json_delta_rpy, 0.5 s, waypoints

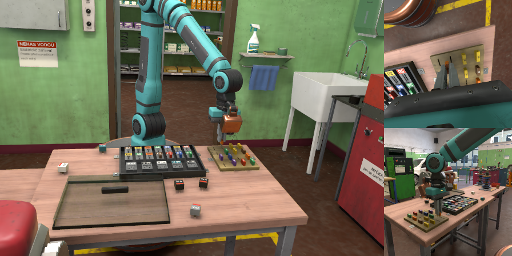R 562 20 58, 0 0 -100, 44 90 0, 7. Camera 1367 -802 532, -72 60 -36, 62 78 7

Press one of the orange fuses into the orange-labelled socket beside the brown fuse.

{"arm": {"position": {"x": -40.0, "y": -192.3, "z": 24.0}, "grip": 0.00}}
